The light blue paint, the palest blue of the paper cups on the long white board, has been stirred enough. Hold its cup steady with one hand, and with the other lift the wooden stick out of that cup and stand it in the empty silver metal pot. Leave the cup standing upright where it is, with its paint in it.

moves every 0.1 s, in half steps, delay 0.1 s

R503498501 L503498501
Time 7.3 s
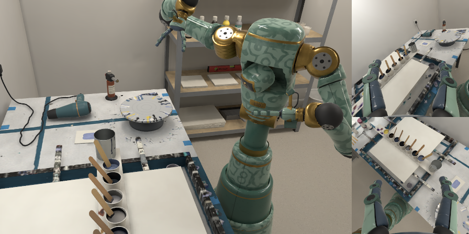C532 R499586497469576444415504553083t500451596i500549597e498581576 L562610439412523542548542577083t500550596i500451597e641640447

R503502501 L503502501
R503508501e500508500 L503508501e500508500
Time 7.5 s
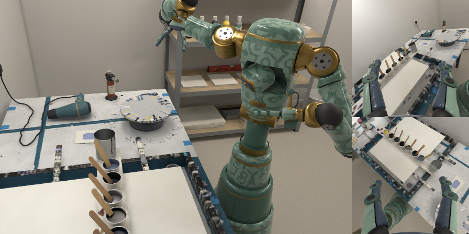C532 R499586497469577444415504553083t500450596i500549597e497581576 L562610439412523542548542577083t500550596i500451597e641640447

R503516503e500516500 L503516501e501516497
R501524504e500526500 L503522501e501524496
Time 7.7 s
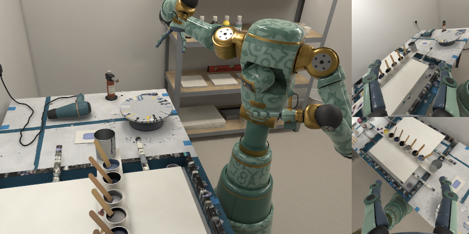C532 R499588497469577444415504553083t500450596i500549597e498581576 L562612439412523542548542577083t500550596i500451597e641640447

R501530502e500532500 L503530501e501530496
R503538501e503536501 L503538501e501538497
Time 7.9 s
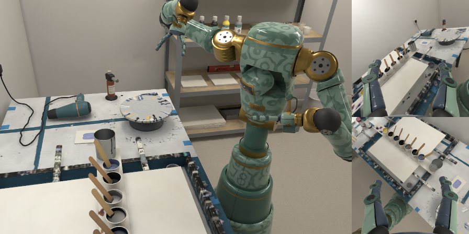C532 R499591497469577444415504553083t500450596i500549597e498584577 L562615438412523542548542577083t500550596i500451597e642643447

R503546501e506538504 L501544502e502542499
R503552501e507538508 L503550501e503544503
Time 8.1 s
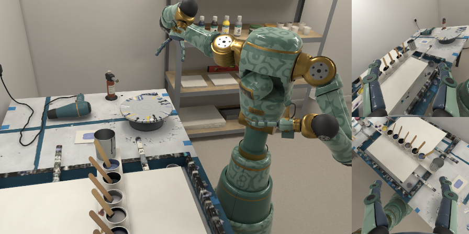C532 R499596497469577444415504553083t500450596i500549597e498588577 L562620438412523542548542577083t500550596i500451597e642647447

R501544504e506538504 L503546501e503542501
R501538504e500538500 L503540501e501540497
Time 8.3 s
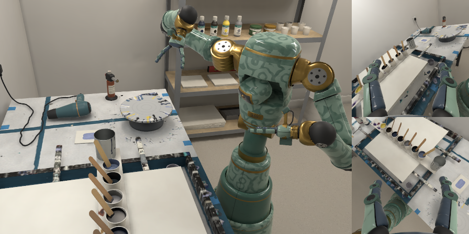C532 R499601497469577444415504553083t500450596i500549597e499592578 L562625438412523542548542577083t500550596i500451597e642652447

R503538501e499538498 L503538501e501538496
R503538501e499538498 L503538501e499540496
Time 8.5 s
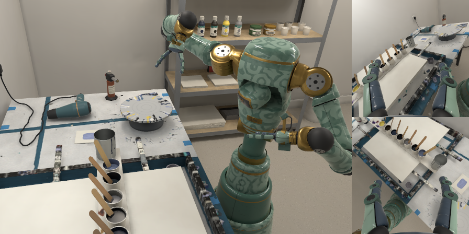C532 R499606497469577444415504553083t500450596i500549597e499596578 L562630438412523542548542577083t500550596i500451597e643656447

R501540502e502538499 L501540502e499542498
R501538502e502538499 L501538502e499540496
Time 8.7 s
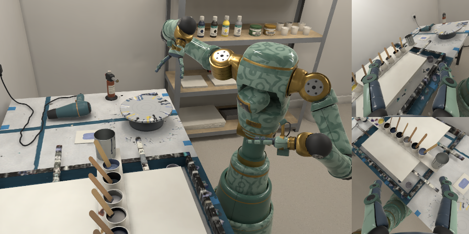C532 R499610497469577444415504553083t500450596i500549597e500601578 L562634438412523542548542577083t500550596i500451597e643661447

R503540501e499538498 L503540501e501540496
R503538501e499540498 L503538501e501540496
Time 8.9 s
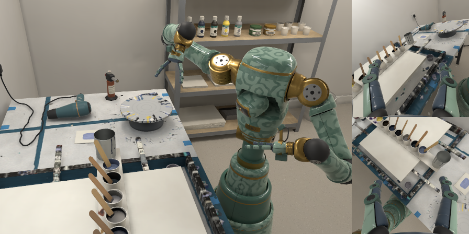C532 R499615497469577444415504553083t500450596i500549597e500605578 L562639438412523542548542577083t500550596i500451597e643665446

R503540501e502540499 L503540501e499542498
R503540501e502538499 L503540501e499542498
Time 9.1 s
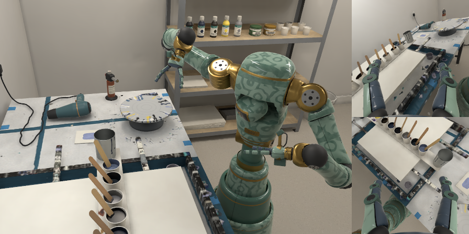C532 R499619497469577444415504553083t500450596i500549597e500609578 L562643438412523542548542577083t500550596i500451597e643670446

R503538503e499538498 L503538501e499540496
R501536504e499538498 L503536501e498538494
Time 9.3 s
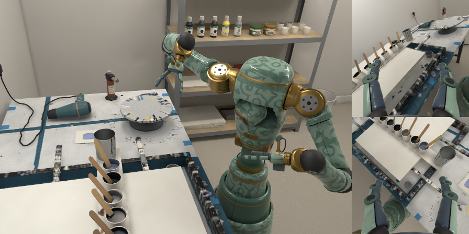C532 R499624497469577444415504553083t500450596i500549597e501613579 L562648438412523542548542577083t500550596i500451597e643675446

R501540502e502538499 L501540502e501540496
R501540502e501538497 L501538502e499542496
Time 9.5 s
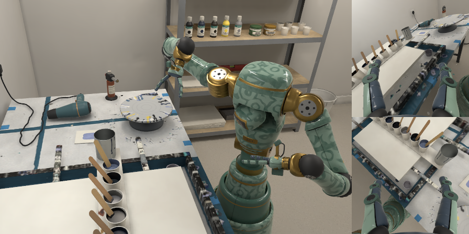C532 R499628497469577444415504553083t500450596i500549597e501618579 L562652438412523542548542577083t500550596i500451597e643679446

R503536501e499538496 L503536501e498540494
R503538501e501538497 L503538501e501540496
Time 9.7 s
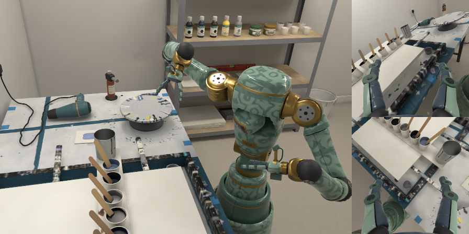C532 R499633497469577444415504553083t500450596i500549597e501622579 L562657439412523542548542577083t500550596i500451597e643684445

R503540501e502540499 L503540501e501542496
R501540502e501542497 L503540501e499544496
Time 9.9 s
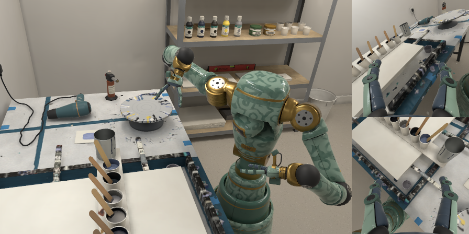C532 R499637497469577444415504553083t500450596i500549597e502626579 L562661438412523542548542577083t500550596i500451597e643688445

R501540502e501542497 L503540501e499542496
R503540503e502540499 L501540502e499542496
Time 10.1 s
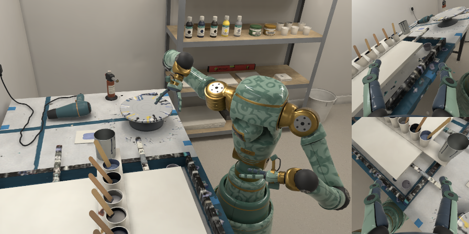C532 R499642497469577444415504553083t500450596i500549597e502631579 L562666438412523542548542577083t500550596i500451597e644693445

R503538503e501538497 L501538502e499540496
R501538502e501538497 L503538501e499540496
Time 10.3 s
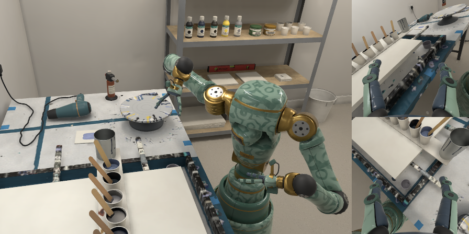C532 R499646497469577444415504553083t500450596i500549597e502636579 L562670438412523542548542577083t500550596i500451597e644697444

R501536502e501538497 L503538501e499540496
R501534502e499540496 L503536501e498540494
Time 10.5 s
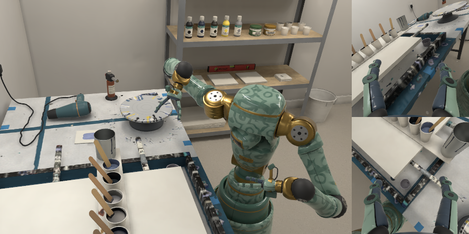C532 R499651497469577444415504553083t500450596i500549597e503640579 L562675438412523542548542577083t500550596i500451597e644702444

R500538500502500499500e498540494 L503536501e500540494
R499540498e495540491 L501536502e499540492
